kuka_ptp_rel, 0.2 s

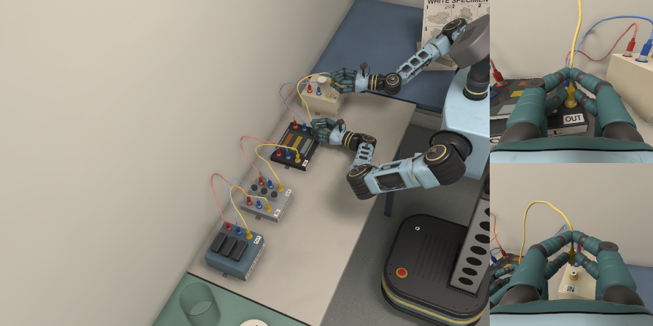R joints 48 64 -81 121 -43 -50 -161, 565 -189 181, 98 19 -2, 19 -98 -1, 0, tips 19 -3 130, 19 6 131, -19 11 130, -19 -10 130. L joints 55 10 -104 77 -41 -72 -154, 584 -36 67, 99 -15 0, -15 -99 0, 0, tips 19 3 132, 19 -7 132, -19 -11 130, -19 10 130. Torso joints 683. Base. Camera 1 1263 1615, 38 -51 -77, -88 -45 -13

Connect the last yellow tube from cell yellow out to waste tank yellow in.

R: PTP_REL {A1 0.06, A2 -0.09, A3 0.02, A4 -0.18, A5 0.09, A6 0.12, A7 0.01}
L: PTP_REL {A1 -0.01, A2 -0.06, A3 0.03, A4 -0.22, A5 0.02, A6 0.16, A7 0.07}
